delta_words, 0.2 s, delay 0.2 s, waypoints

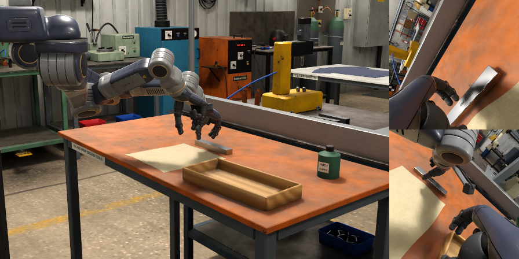R -19 357 1498, 1 100 1, 72 -1 70, 44, tips 15 17 125, 24 76 125, 6 76 125, -10 40 66, -21 39 59. L 40 445 1756, -19 94 28, -82 0 -58, 42, tips 15 -18 125, 23 -76 126, 6 -75 125, -10 -43 59, -22 -41 52. Base. Camera 499, 0 23 97, 100 0 0

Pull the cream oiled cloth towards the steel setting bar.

R left 25 down 14 away 7 tipaway 0t500500500i500500500m500500500r500500500l500500501 L left 45 down 3 near 14 tipnear 4 cw 1 tipright 2 open 3t500502500i501500500m500498500r500502505l501502506 B500500500
